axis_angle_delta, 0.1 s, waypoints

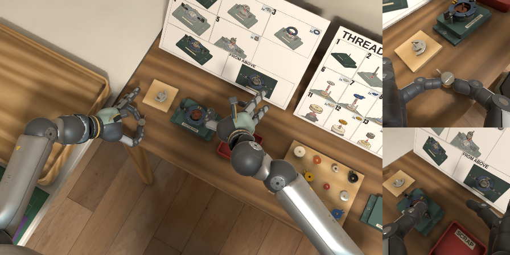R 596 223 123, 63 43 -65, 61 -79 7, 63, tips 0 -42 145, 23 101 131, 0 39 147, -23 101 131. L 499 438 25, 56 -50 -66, -76 -63 -17, 15, tips 0 19 129, 23 -88 140, 0 -14 131, -23 -88 141. Camera 158 120 1271, 29 14 -95, 40 -91 -1

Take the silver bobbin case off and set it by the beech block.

right position: 3.2 7.1 -2.1; rotation: -0.33 -0.46 0.82 1.8; gripper: 6.3; thumb: 0.0 0.1 0.0; index: 0.0 0.2 -0.2; middle: 0.0 0.0 0.0; ring: 0.0 0.2 -0.2
left position: -0.1 -0.1 -0.1; rotation: -0.76 0.63 0.14 0.5; gripper: 0.1; thumb: 0.0 -0.4 -0.2; index: 0.0 0.0 -0.1; middle: 0.0 0.6 -0.3; ring: 0.0 -0.1 -0.1
